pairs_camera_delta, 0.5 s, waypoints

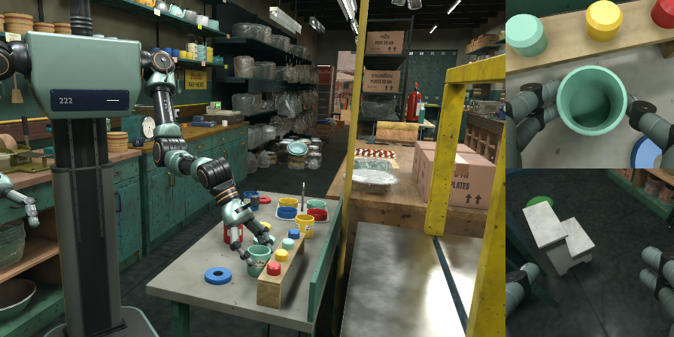R -503 119 726, 55 71 -45, -72 14 -68, 97, tips 0 -58 145, 12 57 147, -12 57 147. L 13 214 908, 48 86 -16, -58 17 -80, 53, tips 0 37 145, 12 -32 146, -12 -33 146. Base. Camera 461, 3 -97 -23

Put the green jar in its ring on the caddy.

R: position x=+0 y=+0 z=+0 grip=+1 thumb thumb_x=+0 thumb_y=+0 thumb_z=+0 index index_x=+0 index_y=+0 index_z=+0 middle middle_x=+0 middle_y=+0 middle_z=+0 | L: position x=+2 y=-78 z=-18 grip=-15 thumb thumb_x=+0 thumb_y=-6 thumb_z=-1 index index_x=+0 index_y=+5 index_z=-1 middle middle_x=+0 middle_y=+5 middle_z=-1 | base forward=+0 left=+0 turn_left=+0.0
